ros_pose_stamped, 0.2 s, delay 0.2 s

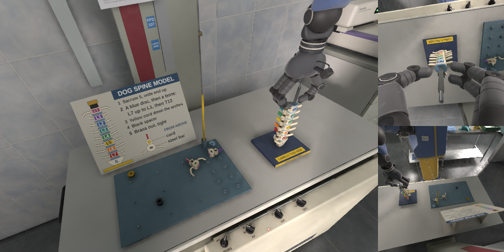R 592 -335 219, -1 0 -100, 25 97 0, 34, tips 0 -29 158, 15 28 160, -15 27 160. Base. Camera 264 183 616, 69 -27 -67, -44 -89 -9
pose: {position: {x: 0.5918, y: -0.3347, z: 0.2188}, orientation: {x: -0.127, y: -0.992, z: 0.001, w: 0.005}}
gripper: {position: 0.0341}
thumb: {thumb_x: 0.0000, thumb_y: -0.0293, thumb_z: 0.1584}
index: {index_x: 0.0152, index_y: 0.0276, index_z: 0.1601}
middle: {middle_x: -0.0152, middle_y: 0.0270, middle_z: 0.1602}
base: {forward: 0.0000, left: 0.0000, turn_left: 0.000}

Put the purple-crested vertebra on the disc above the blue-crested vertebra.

pose: {position: {x: 0.5920, y: -0.3351, z: 0.2322}, orientation: {x: -0.127, y: -0.992, z: 0.001, w: 0.005}}
gripper: {position: 0.0343}
thumb: {thumb_x: 0.0000, thumb_y: -0.0292, thumb_z: 0.1584}
index: {index_x: 0.0152, index_y: 0.0277, index_z: 0.1600}
middle: {middle_x: -0.0152, middle_y: 0.0269, middle_z: 0.1600}
